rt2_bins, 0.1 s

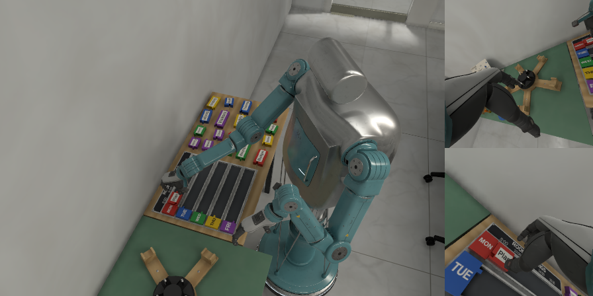R 613 -187 86, 0 0 -100, 81 -59 0, 34, tips 15 12 125, 15 80 125, 6 43 74. L 402 237 312, 0 0 -100, -100 0 0, 96, tips 15 12 123, 21 -106 124, 4 -106 125. Base. Camera 656 804 1450, -18 -64 -75, -96 29 -2

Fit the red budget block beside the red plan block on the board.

0 128 128 130 128 128 128 163 128 128 128 128 128 128 128 128 128 128 128 130 128 128 128 0 128 128 128 128 128 128 128 128 128 128 128 128
